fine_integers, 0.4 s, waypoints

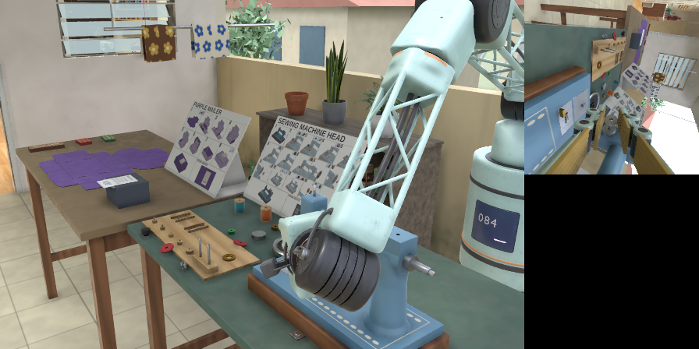R 803 -55 181, -43 -84 -31, -2 -34 94, 26. Base. Camera 1348 634 610, -54 -78 -32, -82 57 -1
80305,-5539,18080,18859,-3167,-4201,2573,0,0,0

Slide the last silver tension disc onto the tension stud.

79990,-5493,18094,18879,-3201,-4261,2160,-1,-19,0
